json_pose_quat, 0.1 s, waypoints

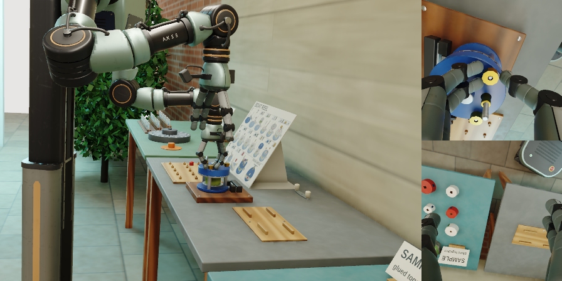R 383 -371 349, 3 0 -100, -50 87 -1, 126, tips 0 -75 146, 12 74 147, -12 74 147. L 371 254 125, 0 0 -100, -87 -49 0, 19, tips 0 18 145, 12 -18 146, -12 -18 146. Base. Camera 407 -1477 519, -2 98 -18, 100 4 7
{"right": {"position": [0.383, -0.371, 0.349], "rotation": [0.013, -0.259, 0.966, -0.002], "gripper": 0.126, "thumb": [0.000, -0.075, 0.146], "index": [0.012, 0.074, 0.147], "middle": [-0.012, 0.074, 0.147]}, "left": {"position": [0.371, 0.254, 0.125], "rotation": [0.001, -0.864, 0.503, 0.002], "gripper": 0.019, "thumb": [0.000, 0.018, 0.145], "index": [0.012, -0.018, 0.146], "middle": [-0.012, -0.018, 0.146]}, "base": [0.000, 0.000, 0.000]}

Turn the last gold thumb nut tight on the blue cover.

{"right": {"position": [0.384, -0.371, 0.349]}, "left": {"rotation": [0.001, -0.917, 0.399, 0.001], "gripper": 0.010, "thumb": [0.000, 0.016, 0.145], "index": [0.012, -0.012, 0.146], "middle": [-0.012, -0.014, 0.146]}}
